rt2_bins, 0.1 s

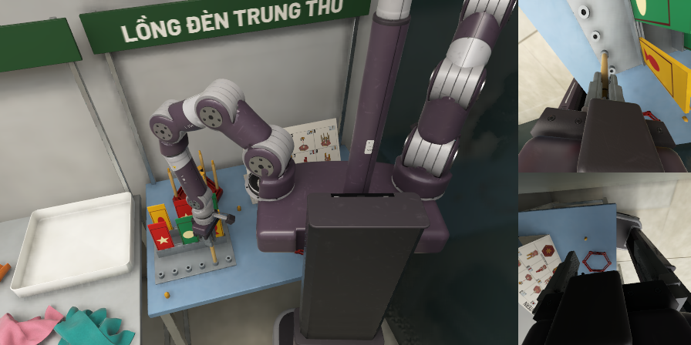R 259 -310 384, 0 0 -100, -93 -38 0, 94. L 128 404 132, -1 -1 -100, 94 -34 0, 13. Base. Camera -590 164 1140, 72 6 -69, 4 -100 -5

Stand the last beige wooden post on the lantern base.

0 128 128 128 128 128 128 0 128 128 132 128 128 128 255 128 128 128
